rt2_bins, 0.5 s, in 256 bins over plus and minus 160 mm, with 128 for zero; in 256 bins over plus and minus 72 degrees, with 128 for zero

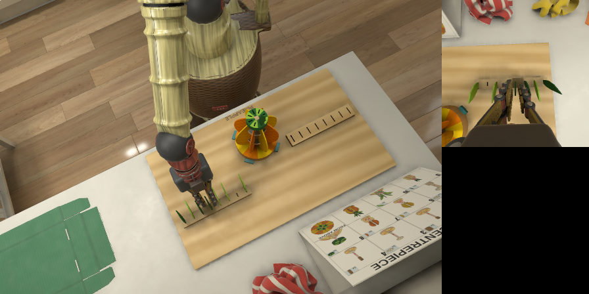R 587 -68 89, 28 10 -95, 33 -94 0, 13. Camera 780 29 1028, -34 -4 -94, 12 99 -8

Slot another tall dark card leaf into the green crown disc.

0 128 128 128 128 128 128 255
